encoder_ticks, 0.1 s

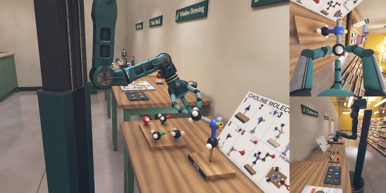R joints -33 -12 121 -18 -83 106, 404 23 225, 54 -64 -55, -19 -72 66, 44, tips 0 -28 152, 27 16 152, -27 15 152. Torso joints 812. Base. Camera 365 -790 489, -18 95 -26, 98 19 2
1677,1912,3429,1843,1108,3259,44,0,-28,152,27,16,152,-27,15,152,812,0,0,2048

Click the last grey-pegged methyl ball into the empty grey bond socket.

1620,1913,3463,1825,1061,3302,66,0,-41,152,37,22,152,-37,22,152,812,0,0,2048
